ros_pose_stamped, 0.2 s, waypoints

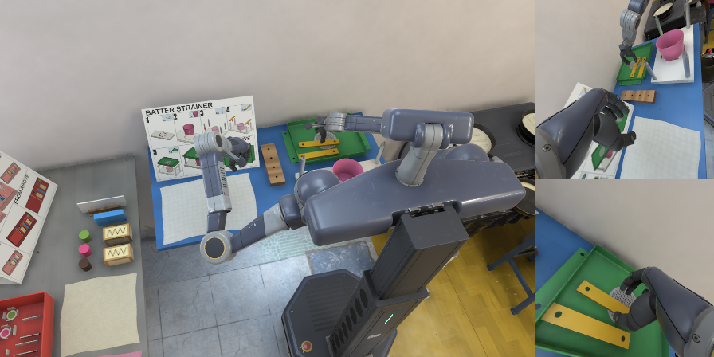R 605 -5 63, 0 0 -100, 100 -8 0, 42, tips 15 19 124, 24 75 125, 6 75 125, -10 40 66, -22 39 60. L 393 372 252, 0 0 -100, -65 76 0, 36, tips 15 -21 124, 21 -72 125, 4 -72 125, -12 -73 122, -28 -75 109. Base. Camera -473 493 1442, 55 -14 -83, -22 -98 2
right_pose: {position: {x: 0.6052, y: -0.0049, z: 0.0633}, orientation: {x: -0.734, y: -0.679, z: 0.001, w: 0.001}}
right_gripper: {position: 0.0415}
right_thumb: {thumb_x: 0.0146, thumb_y: 0.0186, thumb_z: 0.1241}
right_index: {index_x: 0.0235, index_y: 0.0752, index_z: 0.1250}
right_middle: {middle_x: 0.0062, middle_y: 0.0750, middle_z: 0.1251}
right_ring: {ring_x: -0.0098, ring_y: 0.0398, ring_z: 0.0658}
right_little: {little_x: -0.0217, little_y: 0.0388, little_z: 0.0597}
left_pose: {position: {x: 0.3932, y: 0.3723, z: 0.2524}, orientation: {x: 0.345, y: -0.938, z: 0.000, w: 0.001}}
left_gripper: {position: 0.0361}
left_thumb: {thumb_x: 0.0151, thumb_y: -0.0210, thumb_z: 0.1243}
left_index: {index_x: 0.0209, index_y: -0.0722, index_z: 0.1255}
left_middle: {middle_x: 0.0042, middle_y: -0.0720, middle_z: 0.1251}
left_ring: {ring_x: -0.0124, ring_y: -0.0730, ring_z: 0.1217}
left_little: {little_x: -0.0275, little_y: -0.0751, little_z: 0.1095}
base: {forward: 0.0000, left: 0.0000, turn_left: 0.000}

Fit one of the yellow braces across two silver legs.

right_pose: {position: {x: 0.6062, y: -0.0040, z: 0.0634}, orientation: {x: -0.734, y: -0.679, z: 0.001, w: 0.001}}
right_gripper: {position: 0.0412}
right_thumb: {thumb_x: 0.0147, thumb_y: 0.0186, thumb_z: 0.1241}
right_index: {index_x: 0.0235, index_y: 0.0746, index_z: 0.1249}
right_ring: {ring_x: -0.0099, ring_y: 0.0398, ring_z: 0.0658}
right_little: {little_x: -0.0216, little_y: 0.0387, little_z: 0.0597}
left_pose: {position: {x: 0.3930, y: 0.3722, z: 0.2526}, orientation: {x: 0.345, y: -0.938, z: 0.000, w: 0.001}}
left_gripper: {position: 0.0356}
left_thumb: {thumb_x: 0.0153, thumb_y: -0.0212, thumb_z: 0.1247}
left_index: {index_x: 0.0209, index_y: -0.0725, index_z: 0.1253}
left_middle: {middle_x: 0.0041, middle_y: -0.0719, middle_z: 0.1249}
left_ring: {ring_x: -0.0124, ring_y: -0.0729, ring_z: 0.1217}
left_little: {little_x: -0.0275, little_y: -0.0749, little_z: 0.1095}
base: {forward: -0.0002, left: 0.0002, turn_left: 0.000}
